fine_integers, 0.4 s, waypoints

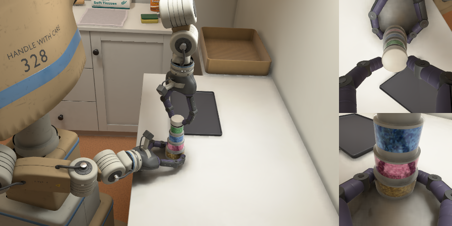R 400 98 838, 55 78 -30, 82 -57 0, 50, tips 0 -34 145, 0 33 146. L 403 106 961, 0 0 -100, -92 40 0, 29, tips 0 22 145, 0 -23 146. Base. Camera 555 -658 1544, -18 79 -59, 96 26 5
40036,9836,83821,-19191,-10034,-14130,5029,0,-3365,14547,0,3323,14589,40345,10569,96066,17193,-26282,-7,2890,0,2227,14492,0,-2323,14567,0,0,0

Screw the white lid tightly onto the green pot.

40051,9829,83865,-19188,-10036,-14122,3583,0,-46,13342,0,-1552,12207,40512,10485,95925,3621,-31206,-13,1416,0,-867,13021,0,2048,12065,3,-16,-3
